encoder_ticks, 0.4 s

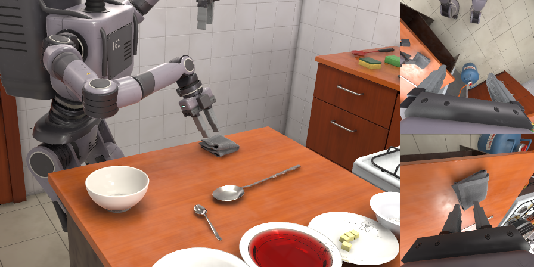R joints 78 46 -78 112 -122 84 -77, 505 -201 69, 47 -1 -88, 55 78 29, 30. L joints 139 23 -108 84 -46 99 -123, 403 119 322, 0 0 -100, 0 100 0, 94. Torso joints 355. Camera 747 -1525 650, -18 90 -40, 97 22 5
2941,2567,1156,3320,661,3008,1175,30,3630,2310,822,3006,1521,3171,654,94,355

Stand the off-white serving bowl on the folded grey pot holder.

3009,2487,1151,3242,728,3140,1151,50,3630,2310,823,3006,1521,3171,654,94,355
